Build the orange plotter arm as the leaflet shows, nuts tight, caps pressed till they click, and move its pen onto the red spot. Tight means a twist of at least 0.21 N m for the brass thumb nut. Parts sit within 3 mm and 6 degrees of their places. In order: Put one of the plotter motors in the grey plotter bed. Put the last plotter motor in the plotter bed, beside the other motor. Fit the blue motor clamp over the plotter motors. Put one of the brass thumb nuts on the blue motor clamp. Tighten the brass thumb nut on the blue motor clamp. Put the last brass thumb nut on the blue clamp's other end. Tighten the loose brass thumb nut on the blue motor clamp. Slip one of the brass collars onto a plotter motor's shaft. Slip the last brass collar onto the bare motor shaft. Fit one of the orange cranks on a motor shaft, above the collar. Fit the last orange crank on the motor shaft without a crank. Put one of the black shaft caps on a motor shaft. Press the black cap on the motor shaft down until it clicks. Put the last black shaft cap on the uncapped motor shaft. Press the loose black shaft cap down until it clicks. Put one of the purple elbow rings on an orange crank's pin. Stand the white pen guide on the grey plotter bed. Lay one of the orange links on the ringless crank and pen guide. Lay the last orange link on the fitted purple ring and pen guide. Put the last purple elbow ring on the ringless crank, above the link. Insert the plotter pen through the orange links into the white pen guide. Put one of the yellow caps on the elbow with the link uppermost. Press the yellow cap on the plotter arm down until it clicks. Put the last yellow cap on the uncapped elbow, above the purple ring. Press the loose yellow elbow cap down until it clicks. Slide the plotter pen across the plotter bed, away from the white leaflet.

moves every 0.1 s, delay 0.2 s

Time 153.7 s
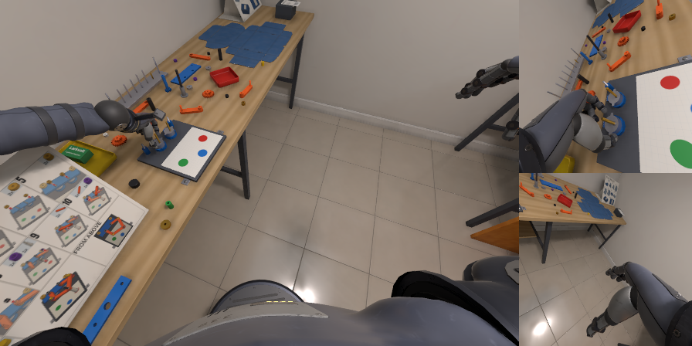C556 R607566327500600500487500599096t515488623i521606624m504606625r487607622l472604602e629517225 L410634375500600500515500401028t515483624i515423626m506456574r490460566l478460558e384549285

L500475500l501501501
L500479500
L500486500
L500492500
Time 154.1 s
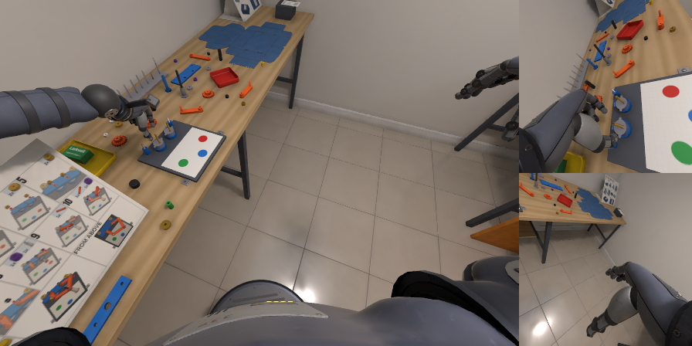C556 R607566327500600500487500599096t515488623i521606624m504606625r487607622l472604602e629517226 L410623375500600500515500401028t515483624i515423626m506456574r490460566l479461559e383543283

hold
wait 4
Lt500501500i500499500m500500501
Lt500507501i501491501m499499512
Lt500517501i504484501m498486535
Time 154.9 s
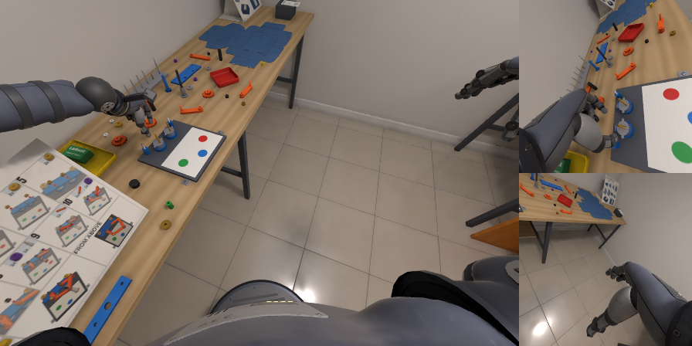C556 R607566327500600500487500599096t515488623i521606624m504606625r487607622l472604602e629517226 L410620375500600500515500401028t515483624i515423626m506456574r490460566l479461560e383541283

Lt500524499i505477499m499463546
Lt500522498i506480498m501443537
Li505488498m502457518
Li503495499m501473502
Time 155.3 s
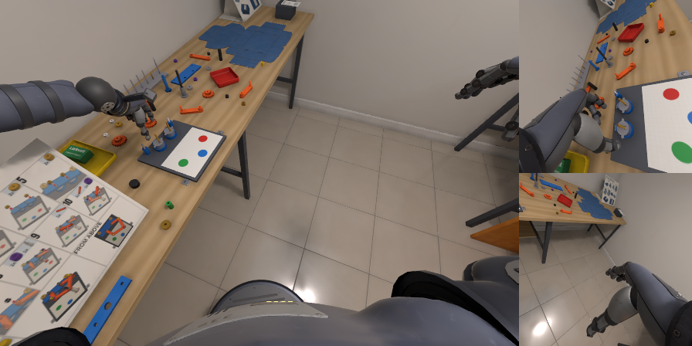C556 R607566327500600500487500599096t515488623i521606624m504606625r487607622l472604602e629517225 L410620375500600500515500401058t515499625i519407627m505444609r490460566l479461560e383541283

Lm500488499
Lm500493499
L499499500500499500500t500491502i500505501m500504500
L496496502500496500500t500483502i500512501m500511500
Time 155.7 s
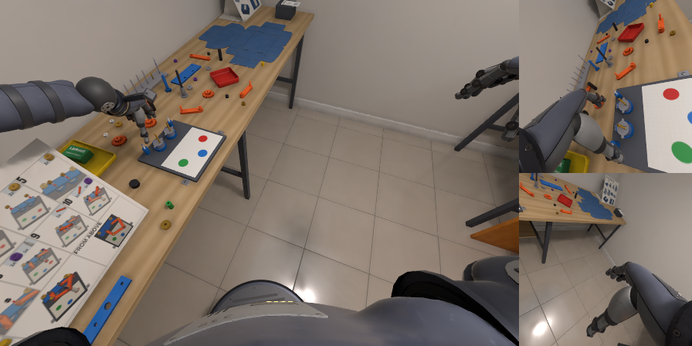C556 R607566327500600500487500599096t515488623i521606624m504606625r487607622l472604602e629517225 L410620375500600500515500401096t515512623i523395625m506397626r490460566l479461560e383541283

L491493504500492500500t500485501m500511500
L482490508500484500500t500491500i501506499m500511500
L473489512500476500500t500499499m500504500
L468489515500471500500t500499500i500502500m500505500
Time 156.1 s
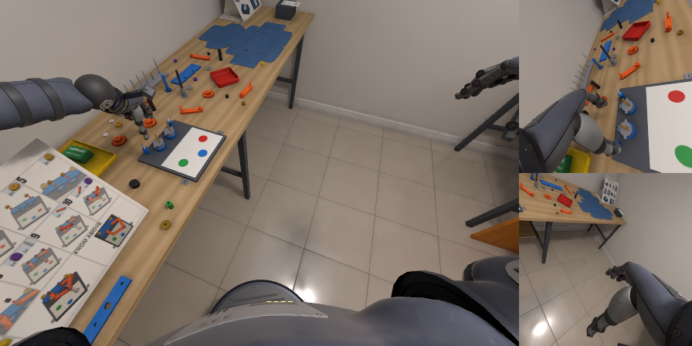C556 R607566327500600500487500599096t515488623i521606624m504606625r487607622l472604602e629517226 L409619375500600500520500402081t515500625i523405627m506402626r490460566l479461560e383540283

L466491516500469500500i500503500
L471494514500472500500t500498500i500499500m500500499
L477497511500478501500t500494500i500501500m500501500r500500499l500500499
L486501507500487501500t499500500i500502500r500500501l500499500
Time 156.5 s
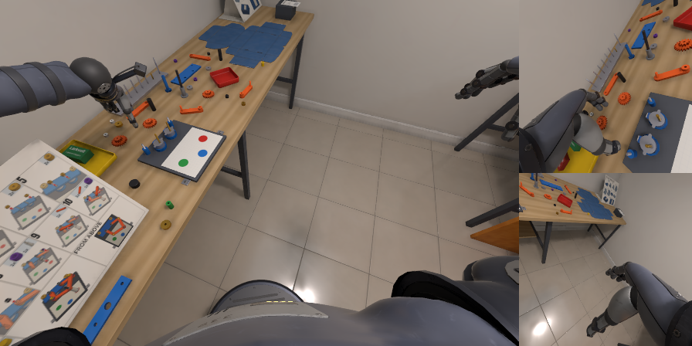C556 R607566327500600500487500599096t515488623i521606624m504606625r487607622l472604602e629517226 L396615381501600500555500416071t515495624i524409626m506410626r490460566l479461560e388540288

L494503503500495501500t500497500i500502500m500503500r500500499
L498502500500498500500t500503500i500502500m500501500r500500501l500500501
hold
hold
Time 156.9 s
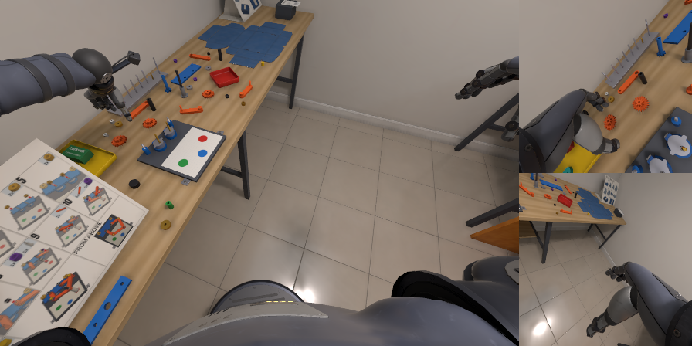C556 R607566327500600500487500599096t515488623i521606624m504606625r487607622l472604602e629517225 L388614385500600500576500435066t515492625i524411626m506411625r490460566l479461559e393542292

hold
B500500499
B500500492
B500500480
R501500499 L502499501 B500500465
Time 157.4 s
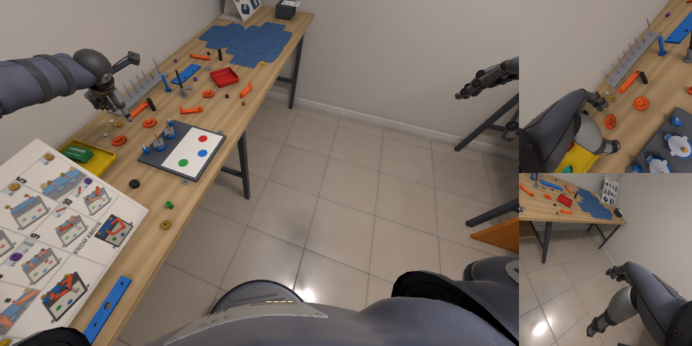C556 R607566327500600500487500599096t515488623i521606624m504606625r487607622l472604602e629517225 L388614385500600500576500435067t515494625i524412626m506412625r490460567l479461560e393542292

L503499501 B500500452
R503500499 B500500442
R502500499 L502500500 B500500435
B500500431
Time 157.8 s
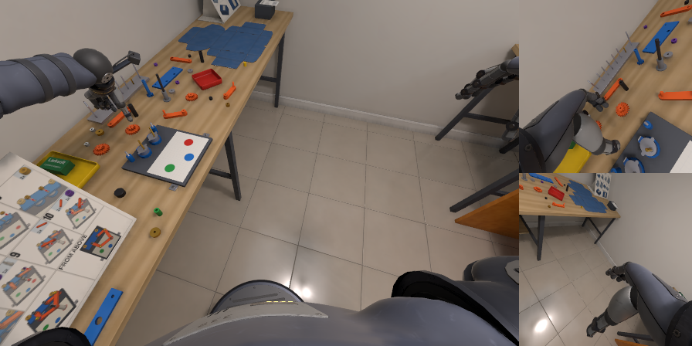C556 R607566327500600500487500599096t515488623i521606624m504606625r487607622l472604602e629517225 L388614385501600500576499435067t515494625i524412626m506412625r490460567l479461560e393542292

L500500500 B500500429
L500499500500501500500 B500500430
B500500434
B500500442
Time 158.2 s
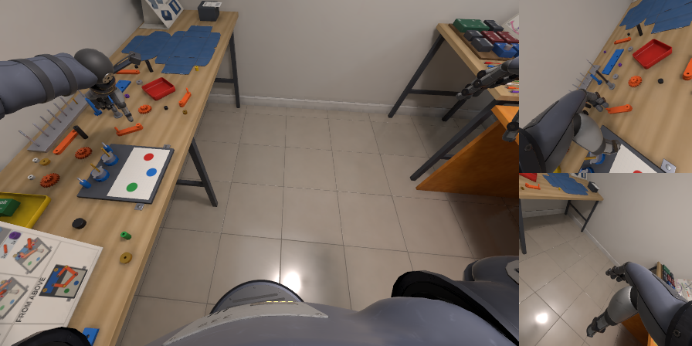C556 R607566327500600500487500599096t515488623i521606624m504606625r487607622l472604602e629517225 L388614385500600500576500435067t515494625i524412626m506412625r490460567l479461560e393543292

B500500452
L498501499 B500500464
B500500477
R498500501 L498501499500499500500 B500500490
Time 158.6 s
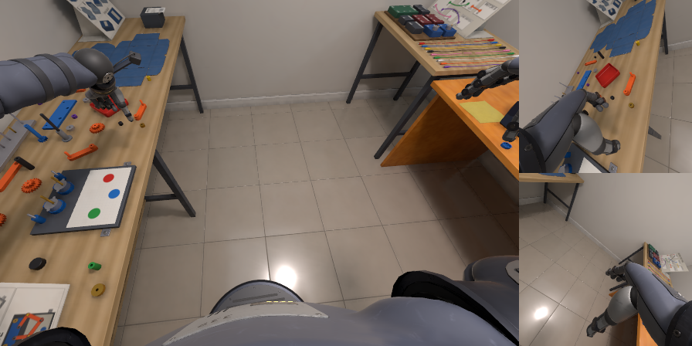C556 R607566327499600500487500599096t515488623i521606624m504606625r487607622l472604602e628517225 L388614385500600500576500435067t515494625i524412626m506412625r490460567l479461560e393542292

L497500499 B503500499
B510500501
B517500501
R499501503 B524500501
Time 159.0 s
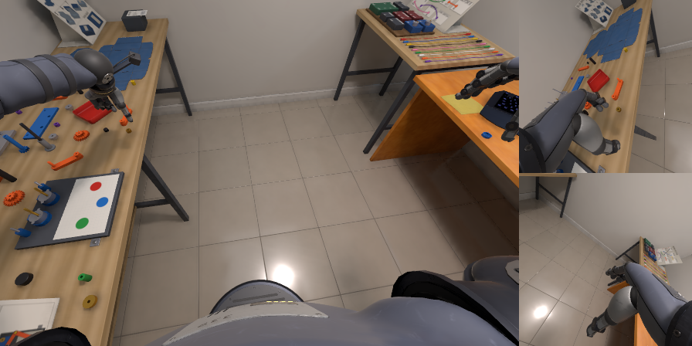C556 R607566327500600500487500599096t515488623i521606624m504606625r487607622l472604602e629517226 L387614385500600500576500435067t515494625i524412626m506412625r490460567l479461560e393543293

B530500501
B536500500
B542500500
B548500501
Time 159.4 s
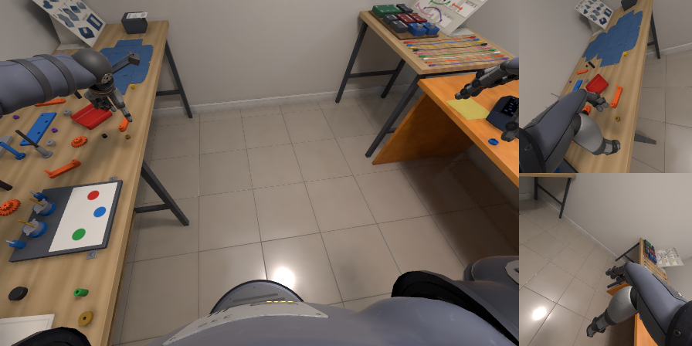C556 R607566327500600500487500599096t515488623i521606624m504606625r487607622l472604602e629517226 L387614385500600500576500435067t515494625i524412626m506412625r490460567l479461560e393542292

B553500501
B557500500
B561500500
B565500501
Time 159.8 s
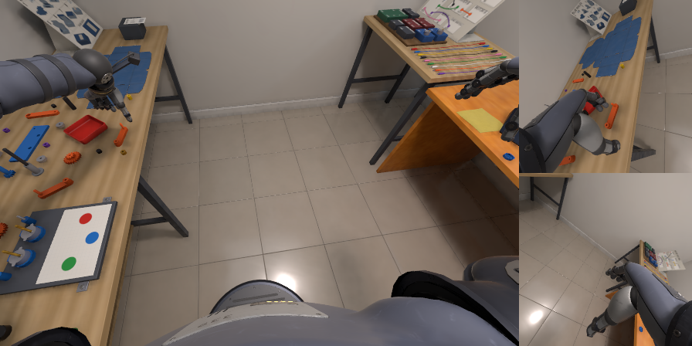C556 R607566327500600500487500599096t515488623i521606624m504606625r487607622l472604602e628517229 L387614385500600500576500435067t515494625i524412626m506412625r490460567l479461560e392542296

B567500501
B569500501
B570500500
B571500500
